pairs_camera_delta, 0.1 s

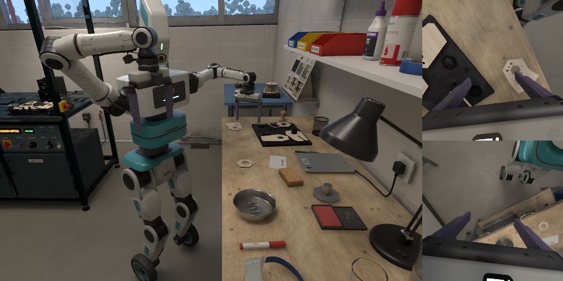R -190 -69 864, 2 91 41, 62 -33 71, 128. L 228 -130 1586, 2 91 41, -90 -16 40, 128. Base. Camera 592, -2 -91 -41

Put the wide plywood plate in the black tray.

R: position x=+0 y=+0 z=+0 rotation rx=-0.1 ry=+0.0 rz=+0.0 | L: position x=-38 y=-20 z=+46 rotation rx=-0.4 ry=-12.6 rz=-4.9 | base forward=+0 left=+0 turn_left=+0.0
